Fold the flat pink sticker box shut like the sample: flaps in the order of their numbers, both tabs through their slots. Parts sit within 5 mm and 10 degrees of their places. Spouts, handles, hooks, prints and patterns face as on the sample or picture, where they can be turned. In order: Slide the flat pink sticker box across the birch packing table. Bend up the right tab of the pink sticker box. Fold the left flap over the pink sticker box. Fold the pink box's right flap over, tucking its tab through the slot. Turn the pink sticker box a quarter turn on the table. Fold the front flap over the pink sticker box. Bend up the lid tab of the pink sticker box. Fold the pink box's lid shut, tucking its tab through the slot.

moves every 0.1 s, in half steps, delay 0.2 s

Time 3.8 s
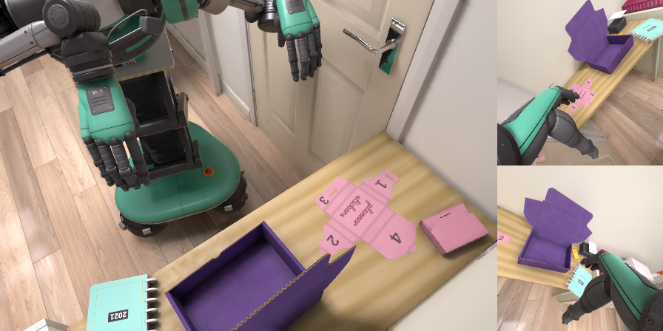C556 R443617338500600500526500404096t515488623i521606624m504606625r487607622l472604602e353592356 L512629407501600500473500596096t515512623i521394624m504394625r487393622l472396602e506648480

hold
Lm500502500
Li498500500m500519499r500511501l500502501
Li496500500m500544485r500542494l502524507
Li495500500m501556462r502564467l506554496
Li496500500m502543456r503553448l507562468
Lm502519467r502525453l504540454
Ll502513464
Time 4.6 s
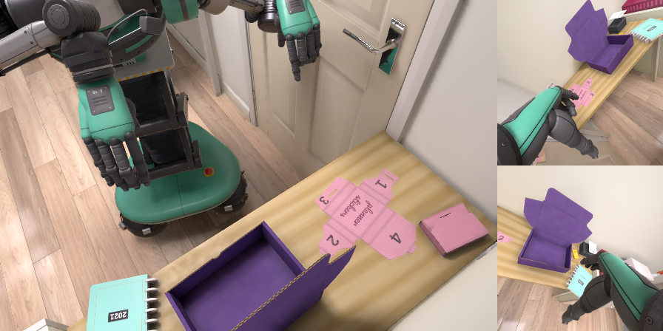C556 R443617338500600500526500404096t515488623i521606624m504606625r487607622l472604602e353592356 L512629407500600500473500596081t515512623i518394624m504437611r488435615l474421609e506648480

Lm501501493r500500492
Lm500500496
Rm500498500 Lr500500498l501500498
Ri498500500m500481499r500489501l500498501
Ri496500500m500456485r500458494l502476507 Ll500500498
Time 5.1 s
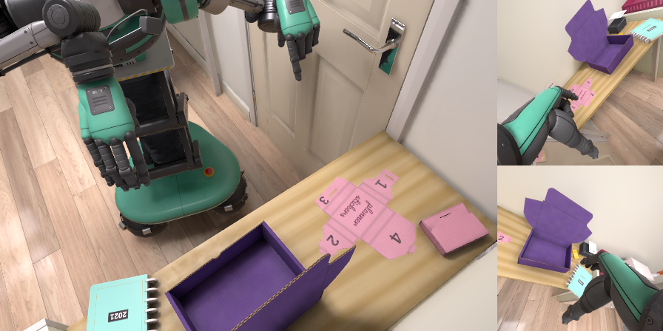C556 R443617338500600500526500404096t515488623i521606624m504606625r487607622l472604602e353592356 L512629407500600500473500596072t515512623i515395624m506456575r490460567l479461563e506648480

Ri495500500m502444462r502436467l506446496 Ll500500498
Rm502457456r503447447l507438468
Ri498500500m502481467r502475452l504460454
Rm501495486 Ll500500499
Rm500498493l501500485
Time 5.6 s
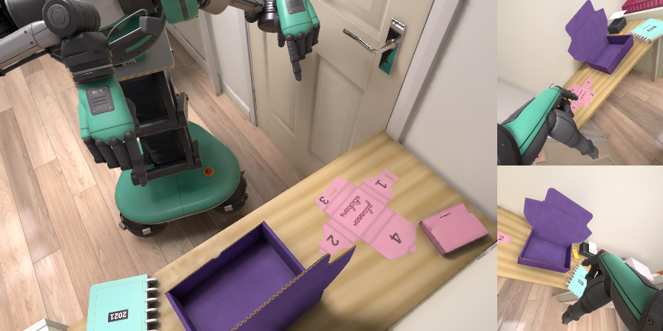C556 R443617338500600500526500404072t515488623i516604624m506546586r490540582l478542588e353592356 L512629407500600500473500596072t515512623i515395624m506456575r490460566l479461560e506648480

Rm500500495r500500498l501500497 Li500503501
Rl501500498 L497504490499508496500t500494501i500511501e501496507
L492514476499520488500t500489501i500516501e500488520
Rl500500498 L486526460498528484500t500488501i500514500e502484522
Rl500500498 L484534444498530481500t500487500i500512500
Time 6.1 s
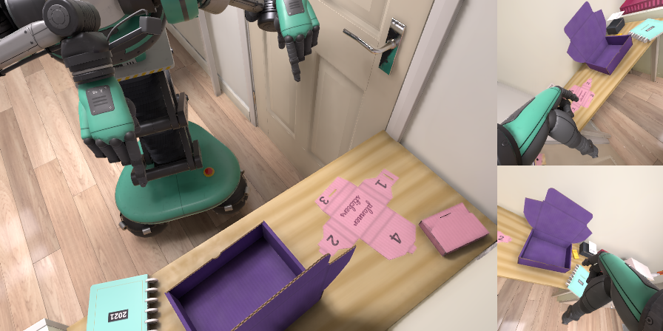C556 R443617338500600500526500404072t515488623i516605624m506544574r490540567l479539562e353592356 L512629405503600500477501597065t515509624i515402625m506456575r490460566l478461560e506648480

L481540431498530481500t500487500i500513500
R500498500 L478544423496530482500t500487500i500506500
L474548421494530482500t500488500i500505500e513486485
L470550422495530481500t500498500i500502500e517484479
L466548427495530481500t500495500i500509500m500501498r500500498l501499498e521476478
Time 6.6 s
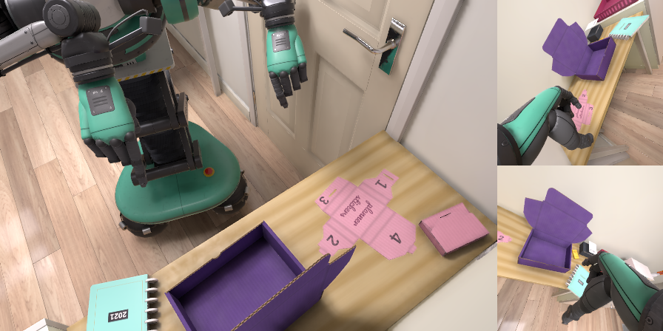C556 R443617338500600500526500404072t515488623i516605624m506544574r490540567l478539560e353592356 L507639389518598496504503600036t515489624i515420625m506456575r490460566l478461560e509643482

L465548436496530482500t500498500i500502500m500500499r501500500l501500500
L463546443495530484500t500496500i500504500m500500499r500499500
L458546446494530482500t501489499i501509499m500500498r500499498l500500498
L452548449495530481500t500499500i500498500m500500501r500500501l500500501
L451550450496530482500
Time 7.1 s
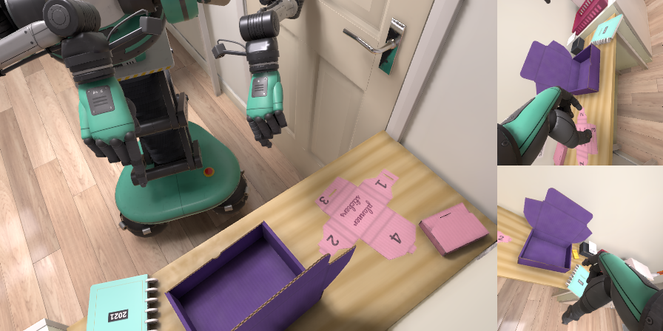C556 R443617338500600500526500404072t515488623i516605624m506544574r490540567l478539560e353591356 L499652371532594487531502595027t515483624i516426625m506456574r490460566l479461559e515635476

L452552451496530482500r500500502l500500501e515490451
L453550453495530484500e493542449
L453546453495532484500
L458540459496532482500
L465534469496532482500
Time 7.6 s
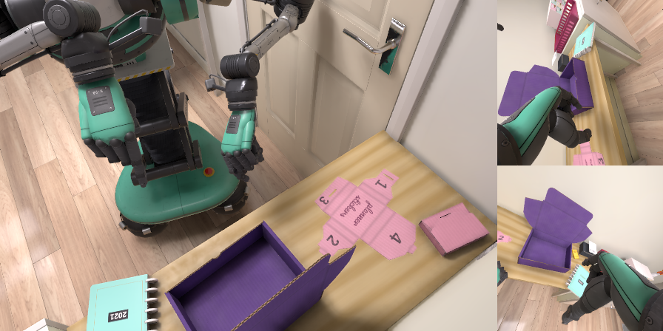C556 R443617338500600500526500404072t515488623i516605624m506544574r490540567l478539560e353592356 L487665358541588475555497583028t515483624i515423625m506456574r490460566l478461559e519631465

L474526477496530482500
L485516487496522485500
hold
hold
hold
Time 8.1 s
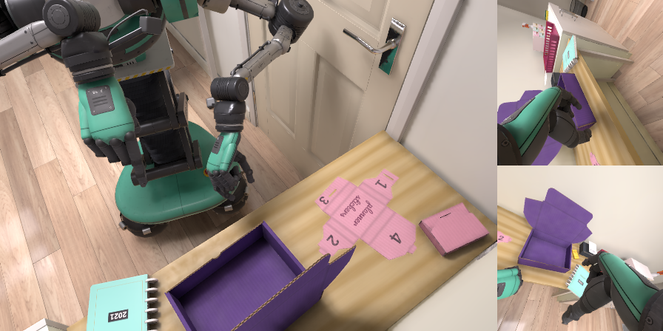C556 R443617338500600500526500404072t515488623i516605624m506544574r490540567l478539560e353591356 L481672351547580463573489568028t515483624i515423625m506456574r490459566l478461559e515640458

hold
L500500500500502500500e484528502
Le465556504
L500500500e451570503
Le444570500
L500498500e439570497
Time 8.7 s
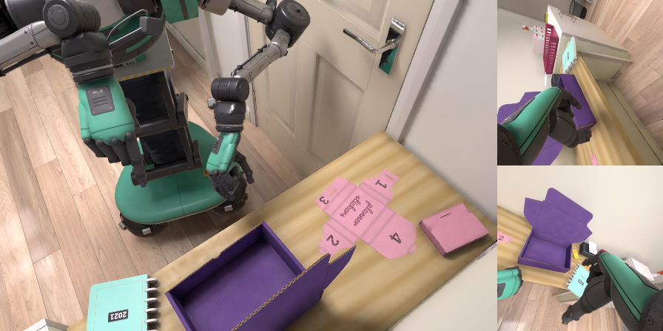C556 R443617338500600500526500404072t515488623i516605624m506544574r490540567l478539560e353592356 L481672351546580462573490567028t515483624i515423625m506456575r490459566l478461559e512645458

Le432568495
Le427564491
L500498500e422560488
L500498500e419554484
Le416548480
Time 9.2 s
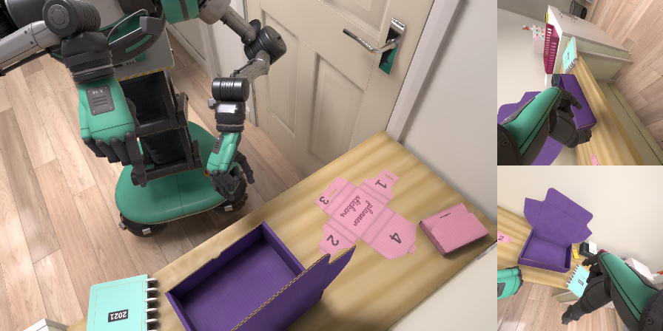C556 R443617338500600500526500404072t515488623i516605624m506544574r490540567l478539560e353591356 L481672351546581462574490567028t515483624i515423625m506456575r490459566l478461559e496663457

L500498500499498498500e426536479
Le456520489
hold
L500498500500500500500
hold
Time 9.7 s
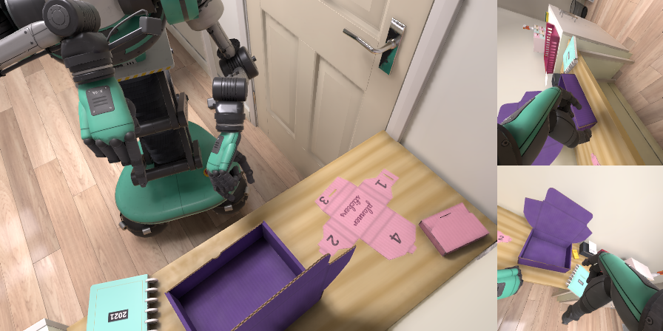C556 R443617338500600500526500404072t515488623i516605624m506544574r490540567l478539560e353592356 L481672351546580462573490568028t515483624i515423625m506456575r490459566l478461559e477674454

hold
B501501503
L500500500 B503504514
B507509529
B511515545
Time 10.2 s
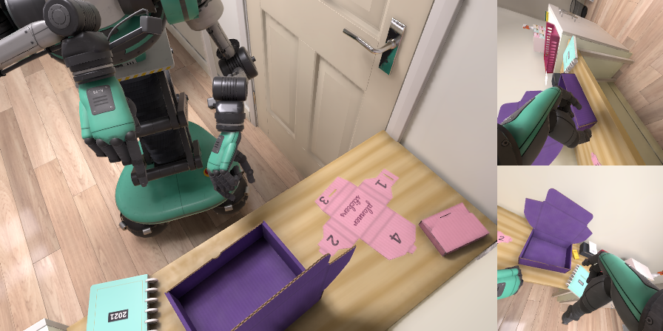C556 R443617338500600500527500404072t515488623i516605624m506544574r490540567l478539560e354592356 L482672352546580463573490568028t515483624i515423625m506456575r490459566l478461559e477674454

B514520558
B516523568
B517523572
B517523572
B516522568
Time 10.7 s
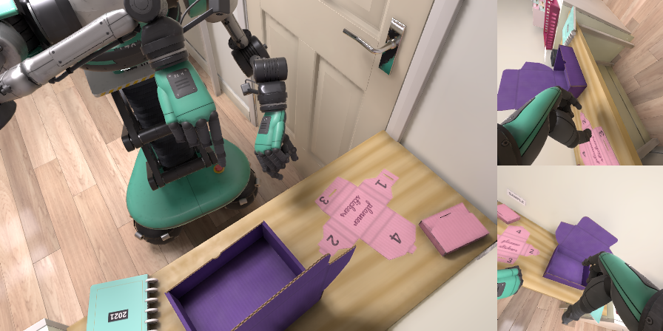C556 R477618347500600501545500411072t515488623i516605624m506544574r490540567l478539560e381592348 L512672367553580472558490581028t515483624i515423625m506456575r490459566l478461559e487674465

B514520559
B511515547
B507510533
B504505516
hold
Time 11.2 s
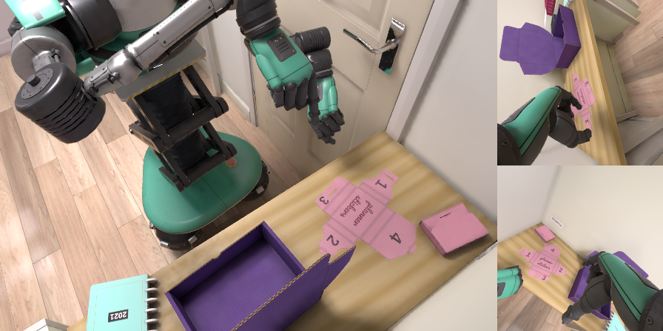C556 R512618364499600500563501422072t515488623i516605624m506544574r490540567l478539560e420592344 L541673391557581484540490591028t515483624i515423625m506456575r490459566l478461559e496674482

hold
hold
hold
hold
hold
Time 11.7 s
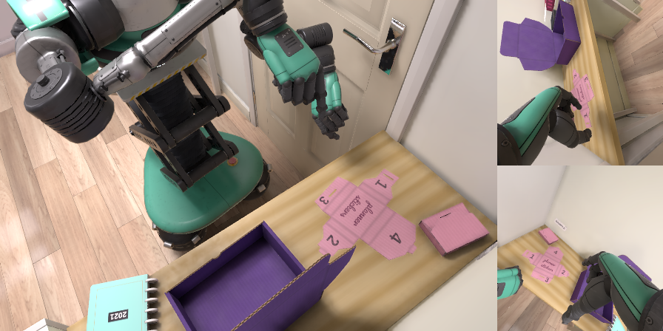C556 R513617365500600500564500423072t515488623i516605624m506544574r490540567l478539560e424592344 L542672393557580485538490592028t515483624i515423625m506456575r490459566l478461559e497674484

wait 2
R500500503502500499500
R505506509507498499500
R509514521516498498500e503506500
R513522533528498496500e502512499
R517526548539498495500e499522496
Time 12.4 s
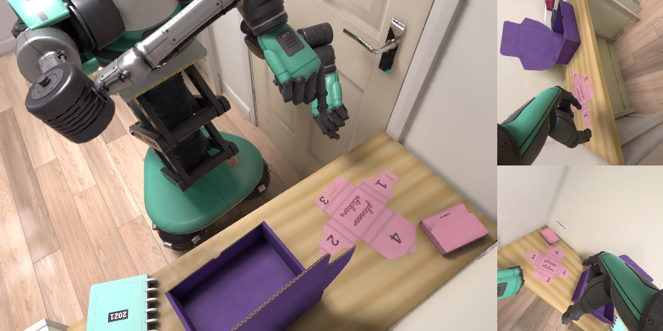C556 R513618366500600502564502424072t515488623i516605624m506544574r490540567l478539560e424592344 L543672393557580485538490592028t515483624i515423625m506456575r490459566l478461559e497674484

R520526561549498495500e503526498
R524524573561498493500e503530498
R527516583572502492500e503536498
R527504590583506493500e500542497
R530486593592512494500e500546497
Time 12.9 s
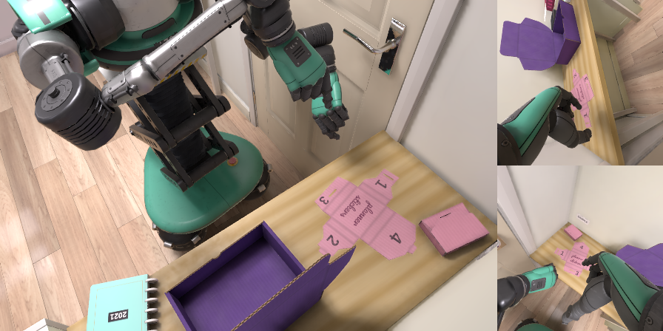C556 R518623378504594533566523428072t515488623i516605624m506544574r490540567l478539560e425597344 L543672393557580485538490592028t515483624i515423625m506456575r490459566l478461559e497674484

R532466587602518497500e499550498
R538448572612524501500e497556500
R544426544622530506500e497556502
R550416512628536511500e494560505
R558414470633542518500e492564506
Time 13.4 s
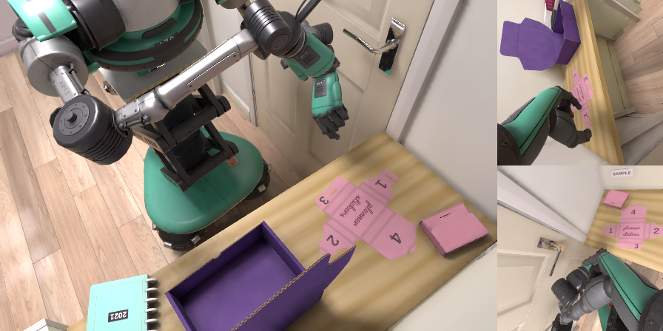C556 R526618403514542590562567459072t515488623i516605624m506544574r490540567l478539560e426609344 L543672393557580485538490592028t515483624i515423625m506456575r490459566l478461559e497674484

R565426427638546527500e492566509
R570452385641548532500e491566512
R570484349642550536500e488562514
R564526326640550540500e490560516
R554570319634550542500e491554517
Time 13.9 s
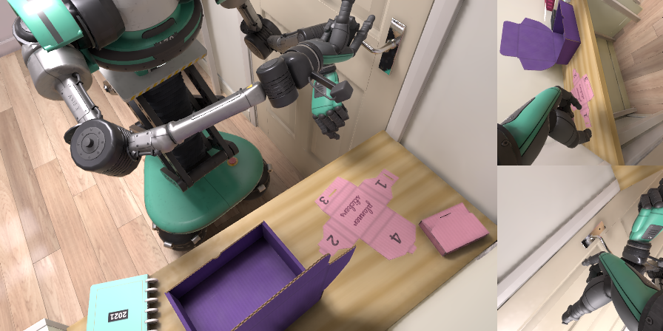C556 R544594393554437556547578542072t515488623i516605624m506544574r490540567l478539560e424624346 L543672393557580485538490592028t515483624i515423625m506456575r490459566l478461559e497674484

R541606326626550544500e492546516
R528630344616550544500
R516644371604548548500e503522513
R504644401591544548500e509508511
R491638431578540551500e512500509
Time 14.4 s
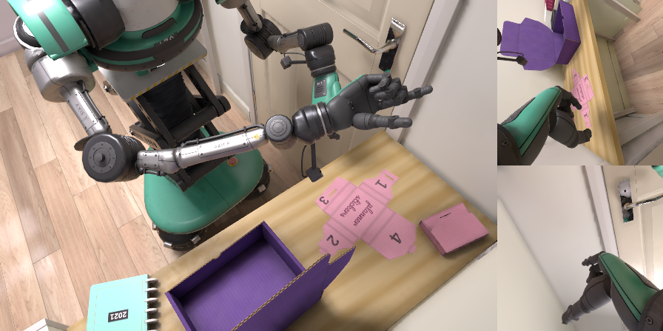C556 R558614345578460452558519579072t515488623i516605624m506544574r490540567l478539560e423636350 L543672393557580485538490592028t515483624i515423625m506456575r490459566l478461559e497674484

R483626455567536550500e515494506
R477608477557528550500e518486504
R474588493547522547500
R471572505539516543500
R470556511532512538500
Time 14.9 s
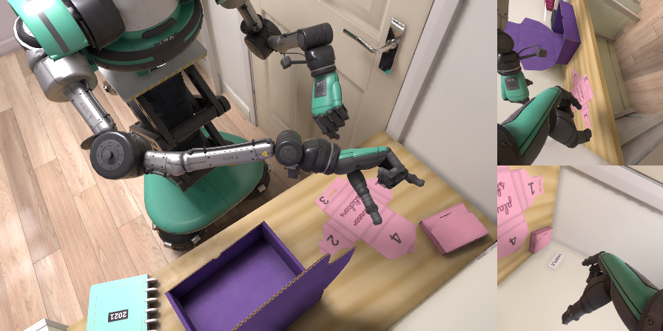C556 R555651326556535425580501560072t515488623i516605624m506544574r490540567l478539560e426636352 L543672393557580485538490592028t515483624i515423625m506456575r490459566l478461559e497674484

R472542517527508535500
R475532517522506528500e513480500
R480522516517504522500
R483514511512502516500
R491506507507500509500
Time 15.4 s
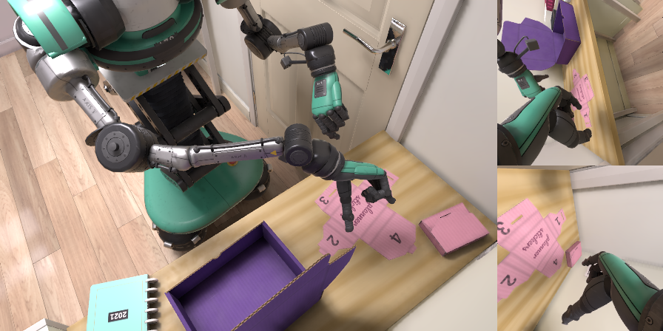C556 R546667330531569435583512554072t515488623i516605624m506544574r490540567l478539560e429632353 L543672393557580485538490592028t515483624i515423625m506456575r490459566l478461559e497674484

hold
hold
hold
R502536483t500505501i499496501 L512502480
R504572466t500510501i499490501 L526506459
